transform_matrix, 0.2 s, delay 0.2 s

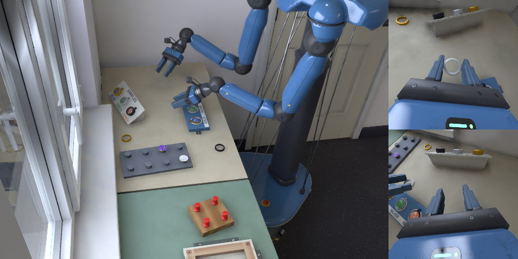R 493 -355 118, 72 34 -60, 42 -91 0, 45. L 503 -157 73, 69 -45 -56, -54 -84 0, 43. Base. Camera 1112 1255 1238, -34 -67 -65, -91 42 4
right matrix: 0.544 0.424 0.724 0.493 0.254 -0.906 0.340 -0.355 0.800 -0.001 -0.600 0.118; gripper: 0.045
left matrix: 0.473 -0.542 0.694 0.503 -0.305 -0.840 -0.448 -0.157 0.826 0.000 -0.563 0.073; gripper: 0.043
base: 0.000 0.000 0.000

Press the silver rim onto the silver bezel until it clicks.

right matrix: 0.544 0.424 0.724 0.493 0.254 -0.906 0.339 -0.355 0.800 0.000 -0.601 0.118
left matrix: 0.457 -0.583 0.672 0.429 -0.328 -0.812 -0.482 -0.137 0.827 -0.001 -0.562 0.073; gripper: 0.033
